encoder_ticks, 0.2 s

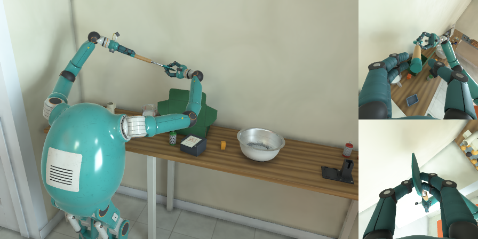R joints 81 56 -12 68 -55 63 -12, 660 -184 415, 37 93 0, -56 23 -79, 4, tips 0 -10 145, 12 9 146, -12 12 146. L joints 109 50 -23 89 -91 77 -66, 551 14 515, 46 -79 -40, -77 -58 26, 40, tips 0 29 145, 12 -27 146, -12 -28 147. Torso joints 434. Base. Camera -1167 -846 1027, 85 27 -45, 32 -95 3
2968,2686,1907,2823,1427,2766,1917,4,0,-10,145,12,9,146,-12,12,146,3285,2614,1792,3059,1014,2921,1298,40,0,29,145,12,-27,146,-12,-28,147,434,0,0,2048

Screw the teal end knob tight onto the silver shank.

2967,2685,1908,2824,1428,2764,1918,0,0,21,125,12,-9,138,-12,-21,125,3285,2614,1791,3063,1013,2920,1366,40,0,29,145,12,-27,146,-12,-28,146,434,0,0,2048
